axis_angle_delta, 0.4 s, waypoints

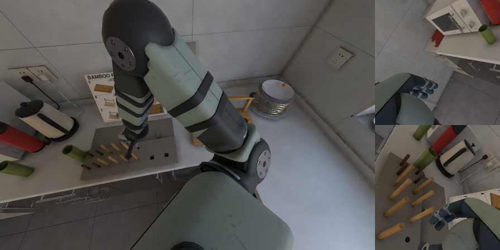R 460 -63 968, 0 -1 -100, 95 31 0, 30, tips 12 18 104, 20 60 105, 5 61 105, -8 34 56. L 411 457 1155, 1 0 -100, -82 -58 -1, 81, tips 13 10 103, 18 -89 104, 3 -89 105, -11 -90 102. Base. Head -48 56. Camera 101 -51 1501, 37 -41 -83, -74 -67 0

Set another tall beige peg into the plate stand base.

right position: -0.9 2.9 -2.1; rotation: 0.07 -0.08 0.99 2.3; gripper: 2.9; thumb: 0.0 0.0 0.0; index: 0.0 0.0 0.0; middle: 0.0 0.0 0.0; ring: 0.0 0.0 0.0
left position: 0.0 0.0 -0.1; rotation: 0.93 0.35 -0.06 0.1
base: 0.0 0.0 0.0
head: 0.1 0.0
